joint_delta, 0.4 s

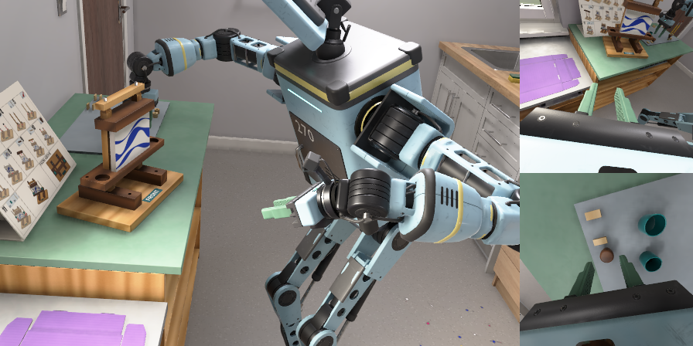R joints 119 83 -106 87 -89 79 -61, 431 -585 79, 0 -1 -100, 91 -42 0, 46. L joints 144 104 -115 130 126 -49 -45, 390 313 249, 43 -75 -49, -87 -50 0, 32. Torso joints 433. Base. Camera 830 1068 765, -42 -79 -45, -90 43 8

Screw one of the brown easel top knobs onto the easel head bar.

R484497495496499478499500 B500500500
